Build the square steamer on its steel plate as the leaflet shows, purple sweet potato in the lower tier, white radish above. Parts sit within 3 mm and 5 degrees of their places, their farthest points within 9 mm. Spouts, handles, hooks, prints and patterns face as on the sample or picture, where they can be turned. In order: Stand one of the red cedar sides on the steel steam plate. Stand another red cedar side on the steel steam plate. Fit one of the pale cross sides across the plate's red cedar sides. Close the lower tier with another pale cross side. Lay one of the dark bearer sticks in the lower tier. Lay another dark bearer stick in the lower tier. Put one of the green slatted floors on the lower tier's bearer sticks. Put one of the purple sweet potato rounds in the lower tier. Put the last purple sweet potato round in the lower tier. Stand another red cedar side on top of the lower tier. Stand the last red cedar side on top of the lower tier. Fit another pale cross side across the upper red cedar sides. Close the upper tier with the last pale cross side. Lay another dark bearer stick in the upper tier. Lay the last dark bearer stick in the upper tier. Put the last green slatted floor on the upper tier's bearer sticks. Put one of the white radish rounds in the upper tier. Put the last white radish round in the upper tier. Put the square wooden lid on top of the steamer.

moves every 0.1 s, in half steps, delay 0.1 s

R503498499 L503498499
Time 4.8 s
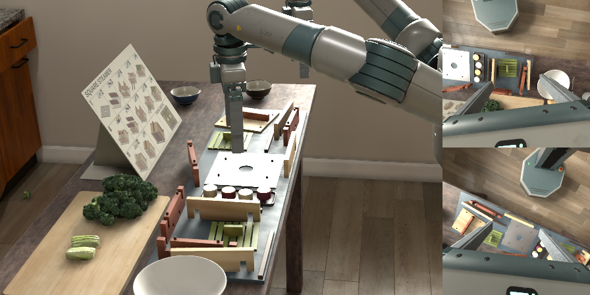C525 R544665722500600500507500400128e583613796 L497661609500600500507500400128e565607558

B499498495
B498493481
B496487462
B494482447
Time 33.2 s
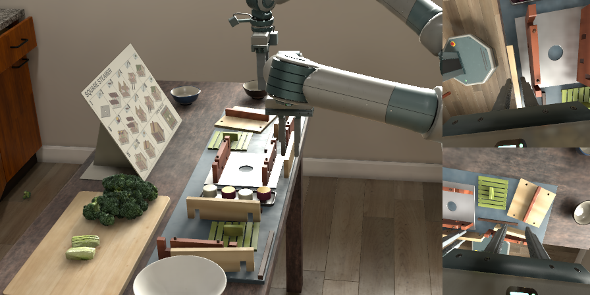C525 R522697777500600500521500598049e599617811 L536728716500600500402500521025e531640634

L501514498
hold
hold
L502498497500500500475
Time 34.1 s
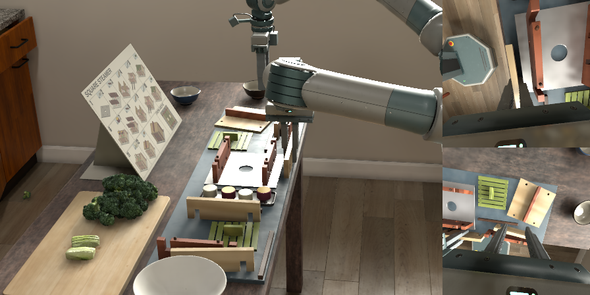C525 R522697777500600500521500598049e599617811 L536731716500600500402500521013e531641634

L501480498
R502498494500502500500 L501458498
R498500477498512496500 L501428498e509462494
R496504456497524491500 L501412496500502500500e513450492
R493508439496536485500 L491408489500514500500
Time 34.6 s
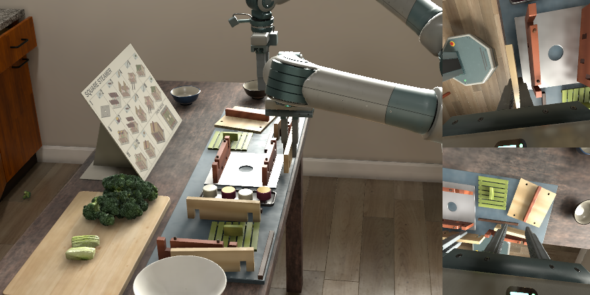C525 R521697775502600499525500597049e597617809 L536724716500600500402500521013e532635633

R491510431494540484500 L479414481500528500500
R489510430494542484500 L468434476500540500500
R488510429493542486500 L465456474500546500500
R488510429491542484500 L466474472500548500500
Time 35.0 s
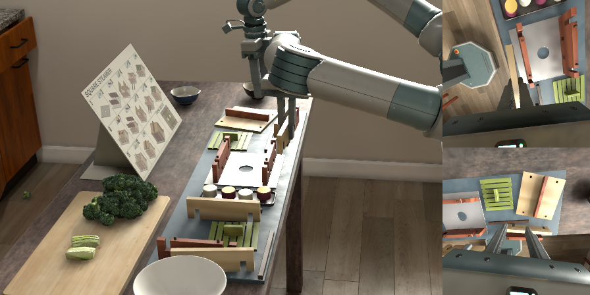C525 R519699764511599495547500588049e588618801 L532710713500600500407500537013e533631628

R489510427490542486500 L466484472500546500500
R487508426489542488500 L466490472500546500500e496510478
R487510426489542488540 L466494472500546500500
R487510426486542488540 L466496472499546502500
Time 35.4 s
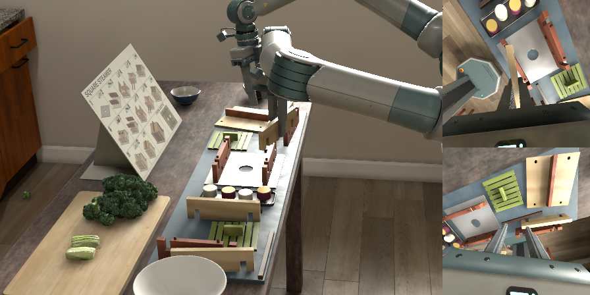C525 R517701751517598485568500574054e582620795 L526707709501600500421500562013e532632624

R486508428485542490540 L465498474499546502500
R486510428485542490536 L463500473500546500500
R484508427484542492500 L465502474500548500500
R485508425484542492500e480514484 L466502472502548501500
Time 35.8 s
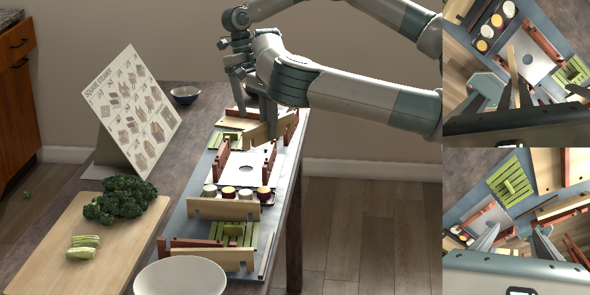C525 R514703739518595473584500554119e578623792 L519707704500600500442501581013e531636620

R484508427483542493500 L466502472502546501500
R483508428483542493500 L466502472500546500500
R482508427482542495500 L465502474500546500500
R482508427483542496500 L465504474499546502500e497514486
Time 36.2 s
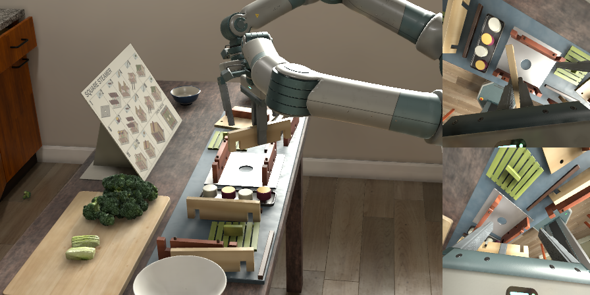C525 R511705726513591460595500531126e576624791 L513708700501600500467500594013e530639616

R482508427482542498500 L465504474499546502500e498512489
R482508427482542498500 L466502472499548502500e499510487
R480508429481542499500 L466502472500548500500
R478510429482542502500 L465506474500546500500
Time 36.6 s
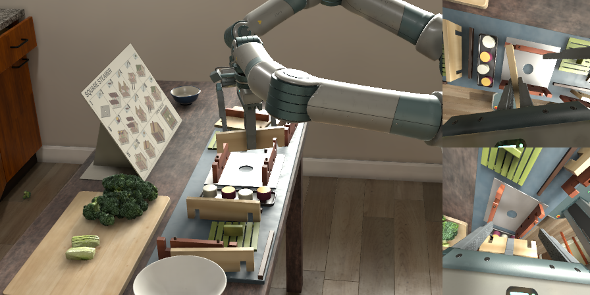C525 R507707714503586448600500506126e576625791 L507709695500600499495501600013e530640613

R478516432482540502500 L466510475500544500500
R482524444486532503500 L476520482500532500500
R489532459489524502500 L486526488502520501500
R494534477493514503500 L496520495
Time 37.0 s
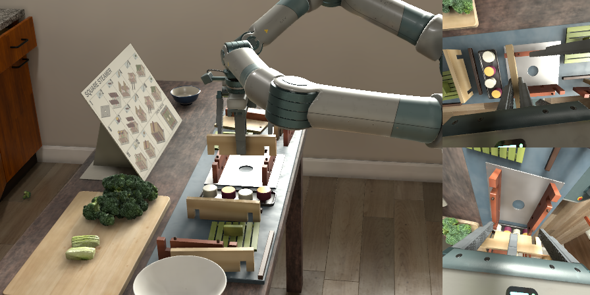C525 R504711703490580441599500483126e575626789 L501712691500600500519500598013e529644611

R500536490
R501536498
R503532499500500500500
R502528501
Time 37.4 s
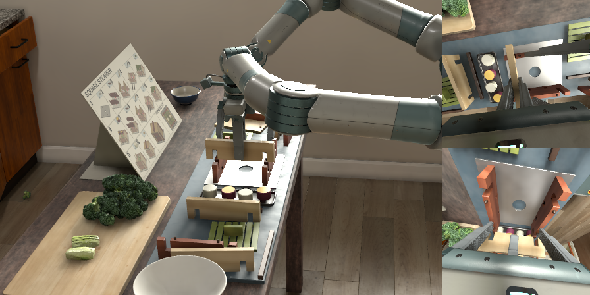C525 R503716701487578439598500479126e574629790 L501714691500600500521500598013e529645610

hold
hold
hold
hold
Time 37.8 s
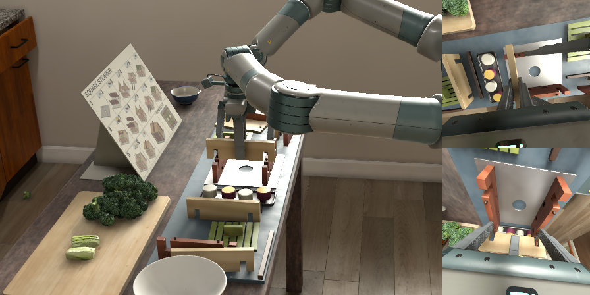C525 R503716701487578439598500479125e574630790 L501714691500600500521500598013e529645611

L500500500
hold
L499500502
L498500503
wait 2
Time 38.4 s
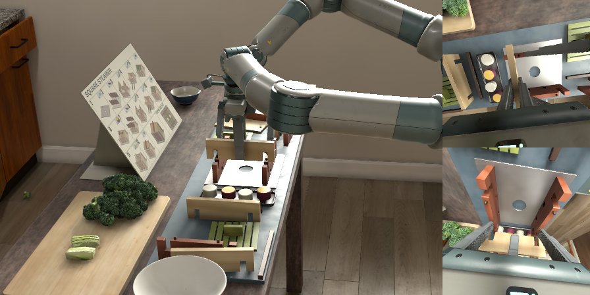C525 R503716701487578438598500479125e574630790 L501714691500600500521500598013e529645611

hold
L499502497
L499504497
L499508497
L498510499
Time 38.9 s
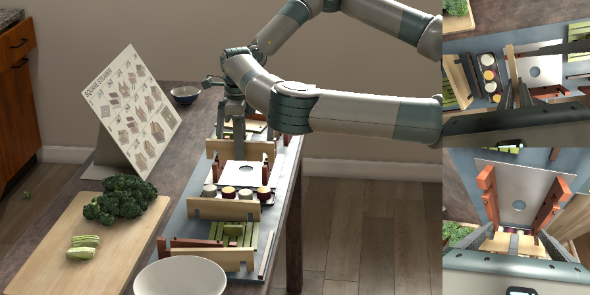C525 R503716701487578438598500479125e574630790 L501715691500600500521500598013e529646611

L498516499
L500522500
L500526500
L500530500e498512503
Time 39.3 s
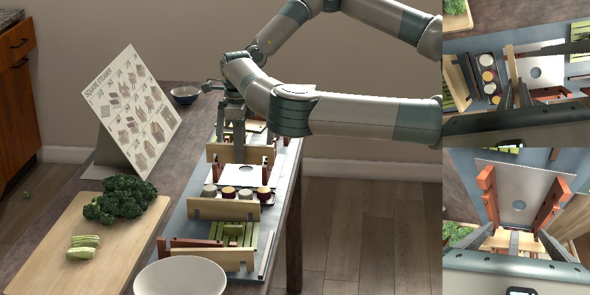C525 R503716701487578438598500479126e574630790 L501718691500600500521500598013e529648611

L500534500
L500536500
L500536500
L500536500
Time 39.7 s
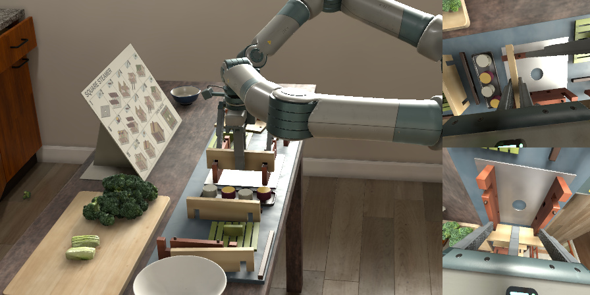C525 R503716701487578438598500479126e573630790 L501723691500600500521500598013e529650611

L500536500
L500536500
L500530500
L498524499500500500500
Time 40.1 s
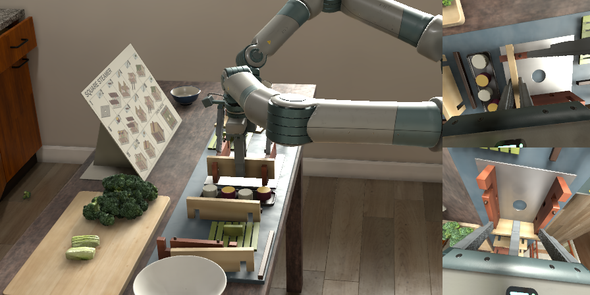C525 R503716701487578438598500479125e574630790 L501728691500600500521500598013e528653611

R503528499
hold
hold
hold
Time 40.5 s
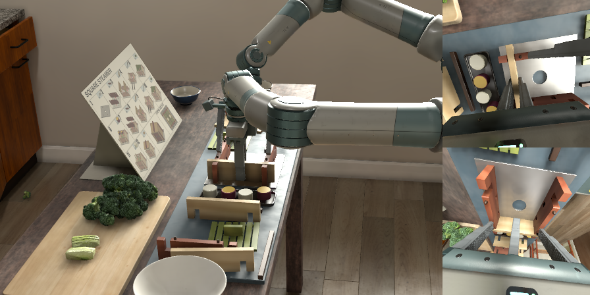C525 R503716701487578438598500479125e574630790 L501730691500600500521500598013e528654611

hold
L500508500
L500514500
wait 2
R503516499 L498508499
R503504499 L498502499500500500510
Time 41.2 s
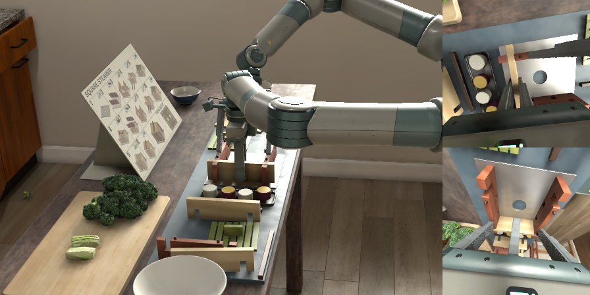C525 R503716701487578439598500479125e573630790 L501730691500600500521500598013e528654611

R503492499
R503482499
R503480499
R506482499
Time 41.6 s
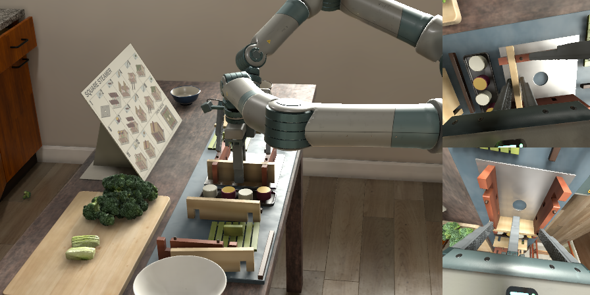C525 R502715701487579440598500479126e574627789 L500731691500600500521500598023e528654611

L506496499
hold
hold
hold
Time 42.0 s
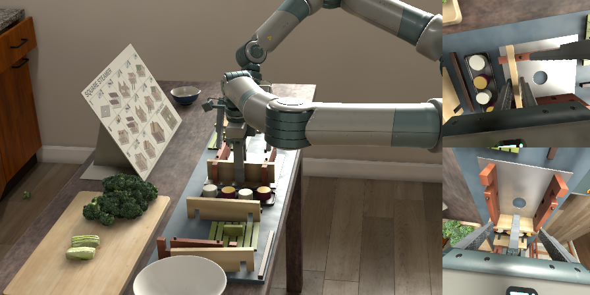C525 R503713701487579440598500479126e574627789 L500730691500600500521500598023e528654611

R503500499
L503498499
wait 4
R502500501 L503498499
hold
hold
R507488514503500499500 L504476498
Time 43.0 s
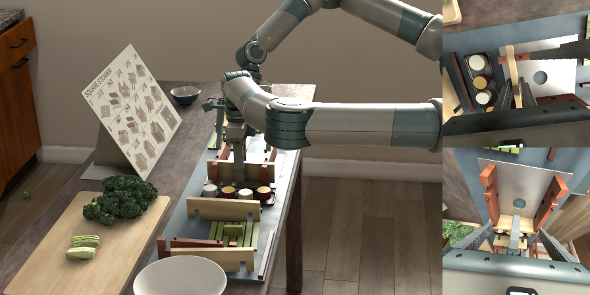C525 R503713701487579440598500479126e574627789 L501730691500600500521500598023e528654611

R516478533508502498500 L504452498e502474504
R528476558514504497500 L503420499e504456508
R541484578521504495500e535458519 L503404499499496497500e506448509
R549494598526504493500e540474537 L505400496497486493500
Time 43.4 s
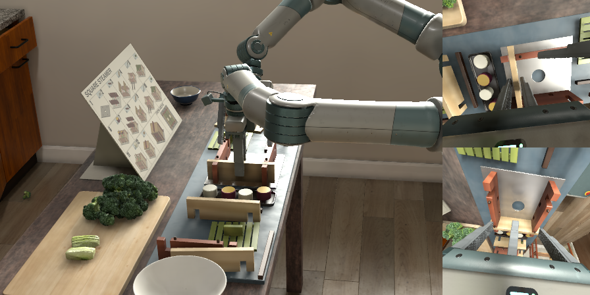C525 R506710707487582444597500478126e579620792 L501721691500600500521500598023e529647611

R552498612529506493460e544488549 L504408493498472489500
R554502621532506492460e547498556 L506428492498464484500
R557502623532506492460e547498551 L504446491500460483500
R558502621531506490460e546504550 L505462489501458481500
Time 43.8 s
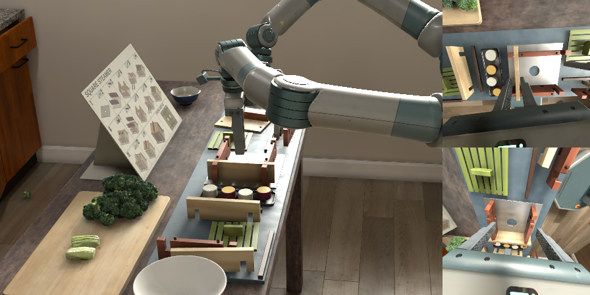C525 R514710727489591459597500475086e588618801 L501706690507600500505500600023e530641612

R556500620531506490460e545500545 L505470489501458481500
R556500620531506490460e542508545 L507474490502458482500
R556498620531506490473e542506541 L506478492502458482500
R558500618531506490500e541516542 L506480492504458483500
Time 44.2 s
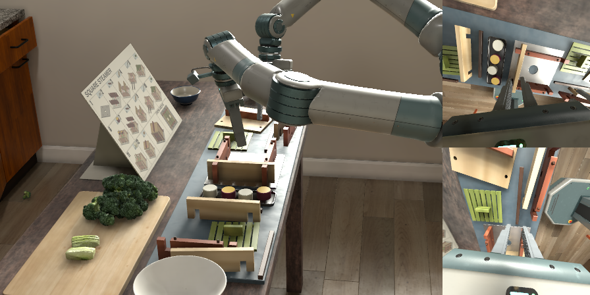C525 R524711748493597476596500471019e597618810 L502701689517598504480500598023e530640611

R557500616531506490500e539514539 L503484492506458485500
R552502605528506490500e533522537 L503486492508458484500
R545506591524506492500e526522530 L502488494508458484500
R534516564517504492500 L503488495508458484500
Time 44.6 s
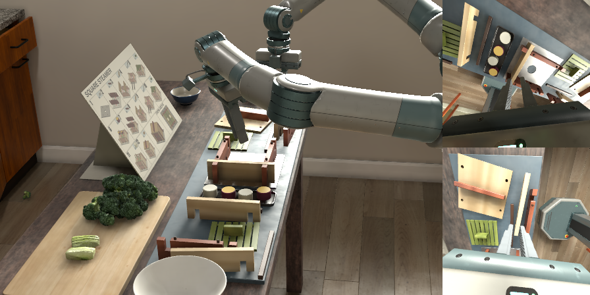C525 R533711768497600493594500467018e605621818 L502699688525596513455500589023e531641606

R521522541511502495500 L502488494510458485500
R511518519 L502490494510458485500
R506510506 L500490493512458486500
L501490496513458487500
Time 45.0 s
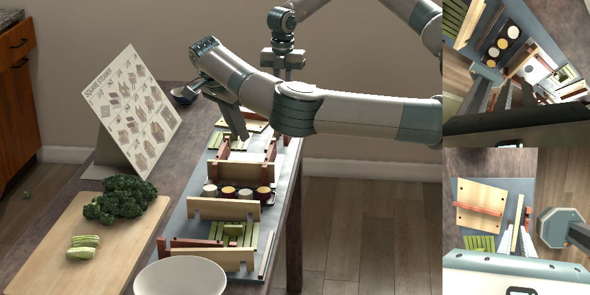C525 R536714776500600499594500466018e606623819 L502697687529592525434500575023e531644599

L499488494515458488500e509510448
L501488496515458488500
L497488493514458490540
L498490496516458491540
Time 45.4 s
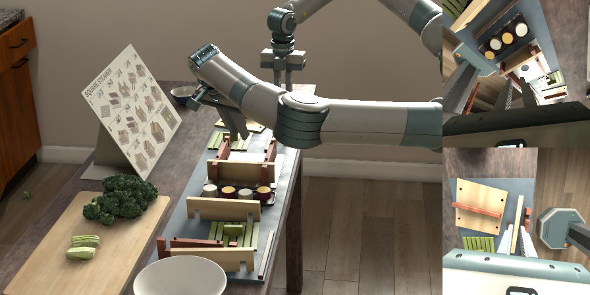C525 R536715775500600500594500466018e606623819 L502695686527588540417500556023e533645589

L496490495517458492540
L496492495517458492540
L496494495516460494540e521510444
L498506496513468495533
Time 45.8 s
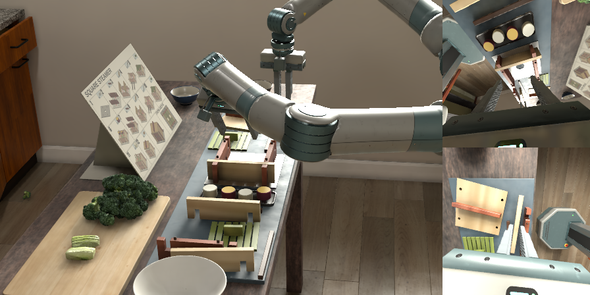C525 R536715775500600500594500466018e606623819 L501694686519582554406500533104e537647578

L498516499509478497500
hold
L500508500
hold
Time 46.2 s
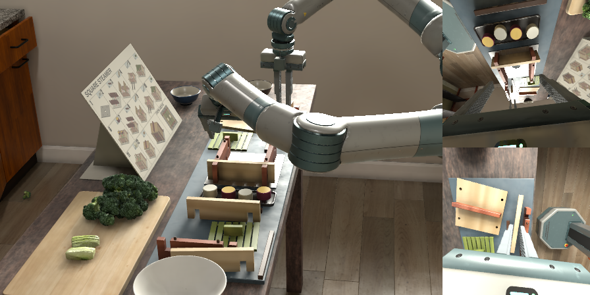C525 R536715775500600500594500466018e606623819 L500696686513579560402500521126e538649574

hold
hold
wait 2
R503508499
R504518498e488522504
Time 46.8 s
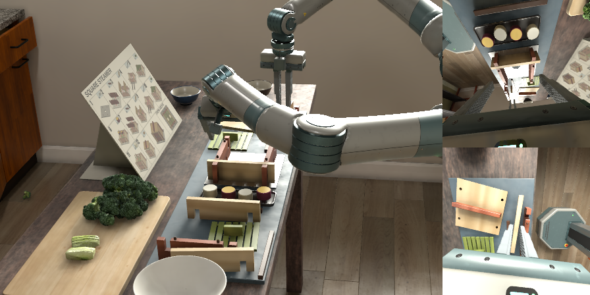C525 R536715775500600500594500466018e606623819 L500696686513579560402500521126e538649574

R504530498e486536510
R502536497e484538509
R501540498e485532504
R501540498e484524499
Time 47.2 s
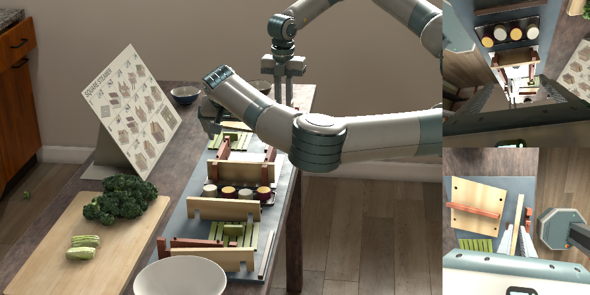C525 R536721775500600500594500466018e604629821 L500696686513579560402500521126e538649574

R503532499e488520499
R503524499
R503512499
L503498499
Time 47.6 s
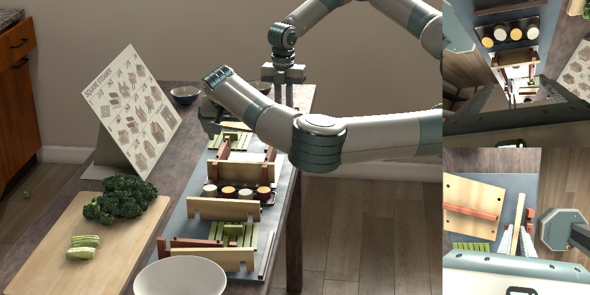C525 R537726775500600500594500466018e603631821 L500696686513579560402500521126e538649574

hold
R503498499502500501482
hold
hold
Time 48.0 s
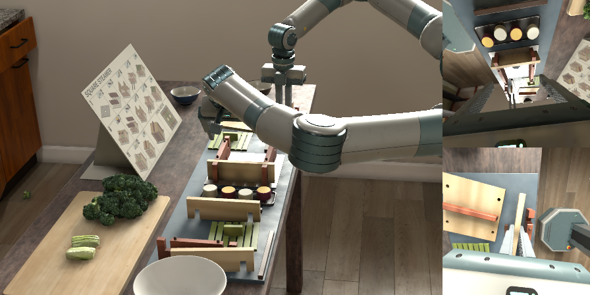C525 R537726775500600500594500466012e603631821 L500696686513579560402500521126e538649574

hold
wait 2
R501478498
R499458494500496500500
R495430487500490500500
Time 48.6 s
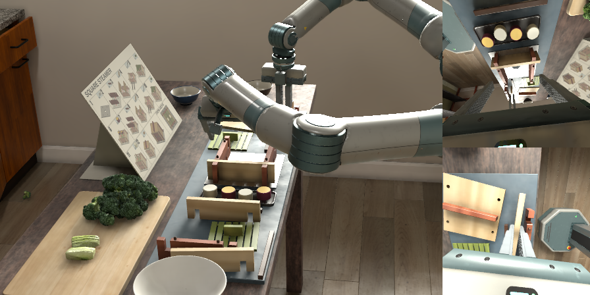C525 R537724775500600500594500466012e604630821 L500696686513579560402500521126e538649574

R490416479500482500500
R484412467500470500500
R478422458501460498500
R475442452501454498500
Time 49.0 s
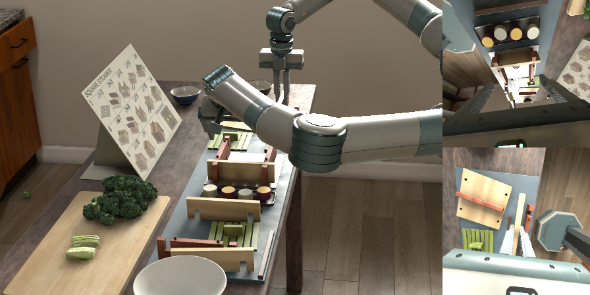C525 R534710770500600500598500481012e603625818 L500696686513579560402500521126e538649574

R474458449500452500500
R475470452500452500500
R476478450499454502500e461492464
R475484452500454500500
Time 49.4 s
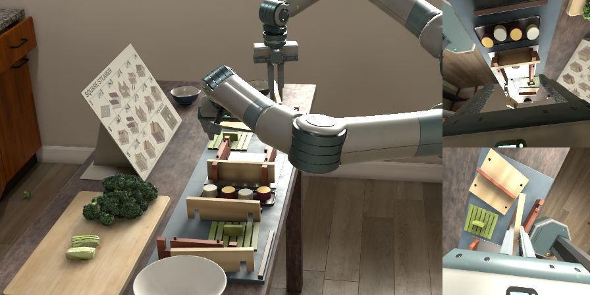C525 R529704762500600500599500510012e597622812 L500696686513579560402500521126e538649574

R474490449499454502500
R473494450500452500500
R473498450499452502500
R473500450499452502500
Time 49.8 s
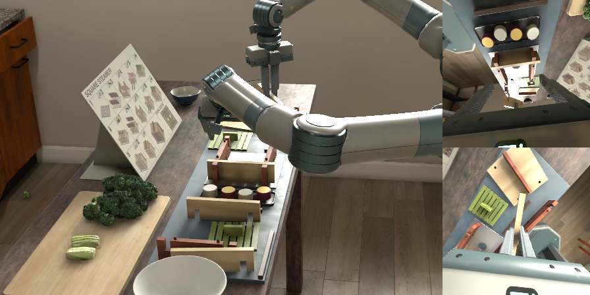C525 R524703753500600500592500538012e590622806 L500696686513579560402500521126e538649574

R475502452499454502500 L503500502
R476502450500454500500 L506506516
R475502452500454500500 L510514536
R473502450500452500500 L514524558
